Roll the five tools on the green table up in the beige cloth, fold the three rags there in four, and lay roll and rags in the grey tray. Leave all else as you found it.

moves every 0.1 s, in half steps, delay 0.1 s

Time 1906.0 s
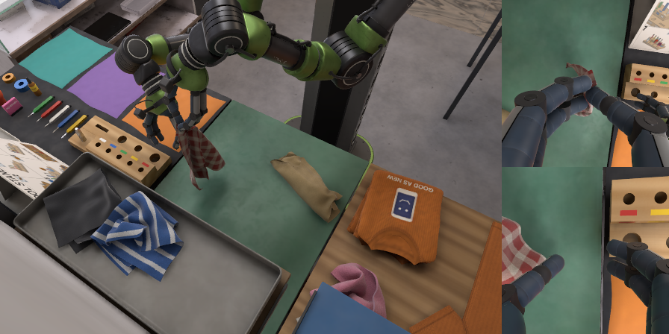C557 R437699397495593464411512545042t500470646i512530647m488529647e489666480 L460655375479593468413498550000t500509645i512498646m488496646e552649417

L524552488510500503500
L533550483510500503500
L543552477509500504500
L549550475509500504500
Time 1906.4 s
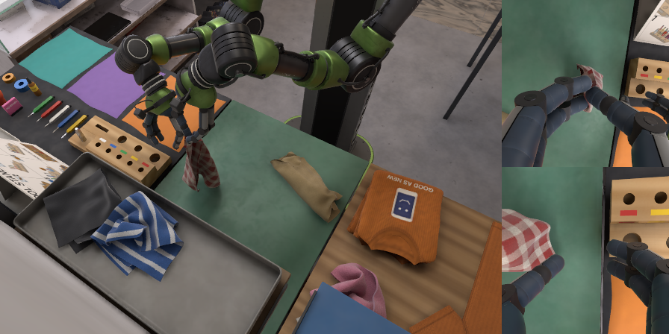C557 R437699397495593464411512545042t500470646i512530647m488529647e489666480 L464664372478594474413493549000t500509645i512498646m488496646e558653416

L553550473510500503500
L555548471510500503500
L555548471510500503500
L552550471509500502500
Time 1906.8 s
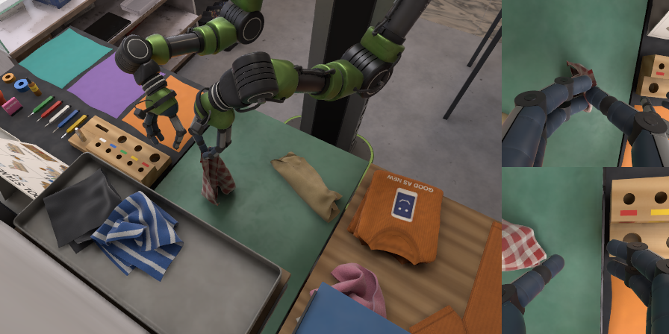C557 R437699397495593464411512545042t500470646i512530647m488529647e489666480 L473673367476595480414489549000t500509645i512498646m488496646e566657416

L549548475508500503500
L545548477508498503500
L545546477508498503500
L541544479508498503500
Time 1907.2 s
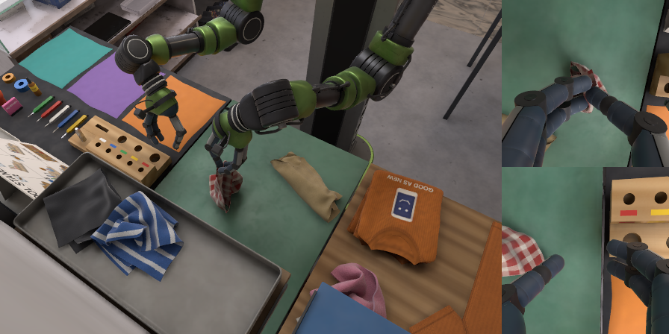C557 R437699397495593464411512545042t500470646i512530647m488529647e489666480 L481681363475595484413485548000t500509645i512498646m488496646e573660416

L529530485
hold
L506502499
hold
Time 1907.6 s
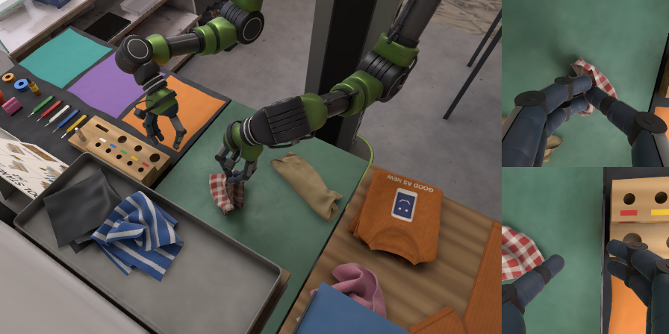C557 R437699397495593464411512545042t500470646i512530647m488529647e489666480 L484685361474595486413483547000t500509645i512498646m488496646e575661416

hold
hold
L516514492503500500500
L530528483506500502500
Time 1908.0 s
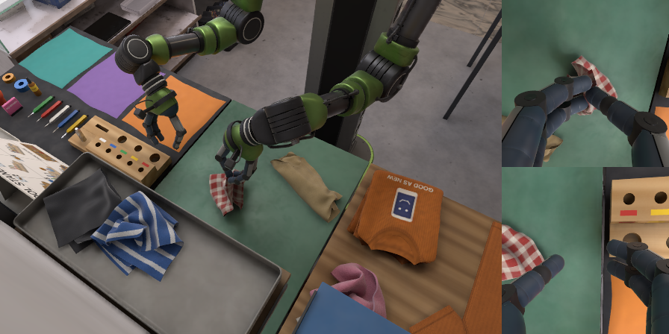C557 R437699397495593464411512545042t500470646i512530647m488529647e489666480 L485686361474596486413483547000t500509645i512498646m488496646e575661416

L543542477508498503500
L545544477508498503500
L545544477508498503500
L544542475508500503500
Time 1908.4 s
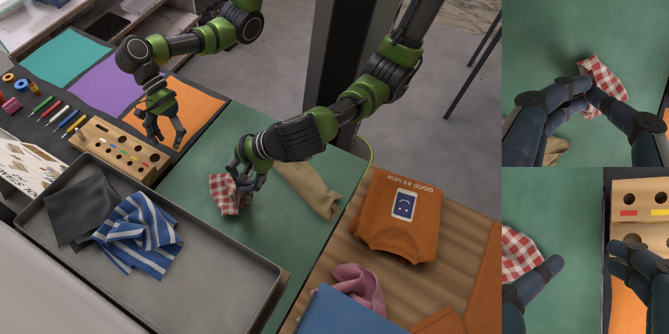C557 R437699397495593464411512545042t500470646i512530647m488529647e489666480 L492693357472596491413479545000t500509645i512498646m488496646e580662416

L544542475508500503500
L544542475508498503500
L543542477506498502500
L543542477507498500500
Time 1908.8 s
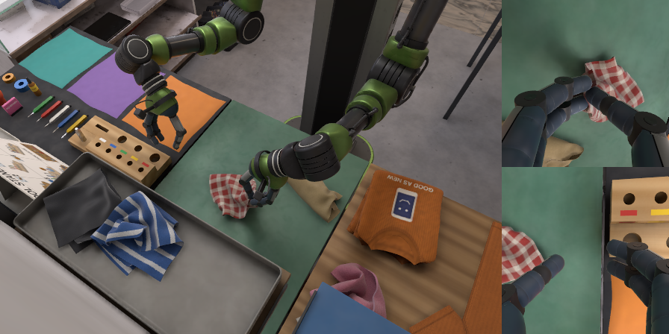C557 R437699397495593464411512545042t500470646i512530647m488529647e489666480 L499701352471595495413476544000t500509645i512498646m488496646e583663415

L543540477507498500500
L543540477507496500500
L543538477506496502500
L541538476506498502500
